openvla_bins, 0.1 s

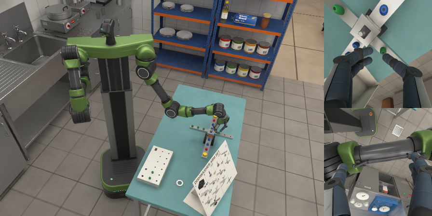R -495 -172 1543, -3 73 68, 16 67 -72, 126, tips 0 -75 146, 12 74 147, -12 74 147. L 434 172 1968, -12 76 64, 94 -12 33, 20, tips 0 18 145, 12 -19 147, -12 -19 146. Base. Camera 2451, 3 -74 -68

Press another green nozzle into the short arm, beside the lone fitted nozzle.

128 128 128 128 128 128 255 128 128 128 128 128 128 128 128 128 111 134 119 128 131 131 46 128 128 128 128 128 128 128 128 128 128 128 128
